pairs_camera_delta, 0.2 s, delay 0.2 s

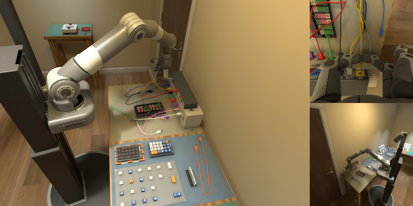R 56 -195 1342, -10 70 70, -21 -71 68, 0, tips 0 -11 159, 30 96 176, 0 8 161, -30 96 175. Base. Camera 1716, 7 -73 -68

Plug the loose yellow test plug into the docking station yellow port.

position x=+9 y=-4 z=+1 rotation rx=-3.8 ry=-1.8 rz=+2.9 thumb thumb_x=+0 thumb_y=+22 thumb_z=-16 index index_x=+0 index_y=+0 index_z=+0 middle middle_x=+0 middle_y=-33 middle_z=-27 ring ring_x=+0 ring_y=-2 ring_z=+1 | base forward=+0 left=+0 turn_left=+0.0
